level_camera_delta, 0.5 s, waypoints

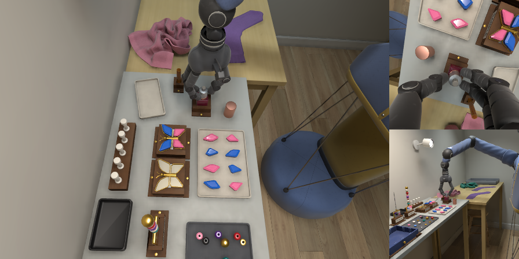R 63 550 450, 0 100 0, -97 0 -24, 23, tips 0 -23 177, 15 23 178, -15 22 178. Camera 637, 5 87 49, 100 -6 0

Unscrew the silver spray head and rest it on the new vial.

R500501500500496500492t500508497i500493499m500494499
